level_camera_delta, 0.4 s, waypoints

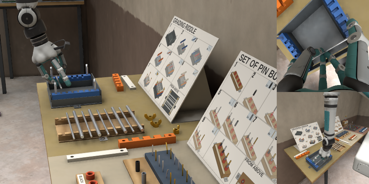R -298 513 1598, 33 94 3, -91 33 -25, 5, tips 0 -9 147, 94 -30 143, 6 9 148, -6 9 147, -93 -30 143. Base. Camera 578, 0 33 94, 100 1 0

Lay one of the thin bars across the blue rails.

R499512501502498500495t500506497i500500500m496495497r503495497l500500500 B500500500
